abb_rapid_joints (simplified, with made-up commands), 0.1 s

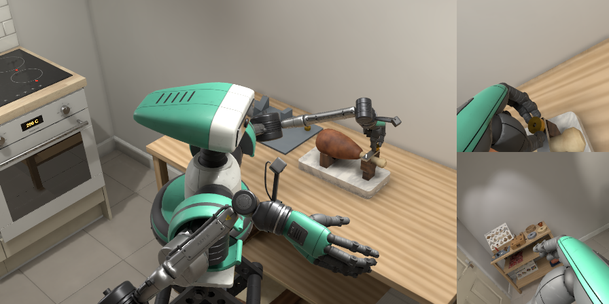R joints 89 123 -33 138 82 -65 119, 347 -399 534, 88 28 -38, 34 -94 8, 96, tips 15 -12 123, 21 106 124, 4 106 125, -13 107 122, -28 104 102. L joints 41 58 -22 94 28 -99 70, 522 485 154, 0 1 -100, -46 -89 -1, 18, tips 16 -31 123, 23 -64 125, 6 -64 124, -10 -40 64, -21 -40 58. Torso joints 304. Base. Camera 213 -1267 1325, -10 82 -56, 100 7 -6
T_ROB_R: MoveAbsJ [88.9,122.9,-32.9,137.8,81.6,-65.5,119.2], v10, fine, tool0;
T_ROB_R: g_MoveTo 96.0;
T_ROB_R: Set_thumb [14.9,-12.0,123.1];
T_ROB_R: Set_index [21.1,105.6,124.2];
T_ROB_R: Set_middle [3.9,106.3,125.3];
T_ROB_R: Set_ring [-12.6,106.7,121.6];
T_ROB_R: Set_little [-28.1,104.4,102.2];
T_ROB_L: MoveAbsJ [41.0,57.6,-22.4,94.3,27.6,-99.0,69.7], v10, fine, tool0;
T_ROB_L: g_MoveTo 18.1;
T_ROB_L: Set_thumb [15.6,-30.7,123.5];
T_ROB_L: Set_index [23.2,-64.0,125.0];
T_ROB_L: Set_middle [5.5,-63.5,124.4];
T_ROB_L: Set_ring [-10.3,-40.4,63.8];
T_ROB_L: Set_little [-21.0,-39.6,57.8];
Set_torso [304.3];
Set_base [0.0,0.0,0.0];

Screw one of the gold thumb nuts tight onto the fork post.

T_ROB_R: MoveAbsJ [88.9,122.9,-33.0,137.9,81.6,-65.4,119.3], v10, fine, tool0;
T_ROB_L: MoveAbsJ [33.2,66.2,-17.8,97.6,41.5,-82.5,50.7], v400, fine, tool0;
T_ROB_L: g_MoveTo 3.1;
T_ROB_L: Set_thumb [18.4,-61.3,110.2];
T_ROB_L: Set_index [21.1,-47.7,119.0];
T_ROB_L: Set_middle [5.2,-50.3,118.5];
T_ROB_L: Set_ring [-10.3,-40.4,60.9];
T_ROB_L: Set_little [-20.2,-39.3,55.7];
Set_base [-0.1,0.0,0.0];
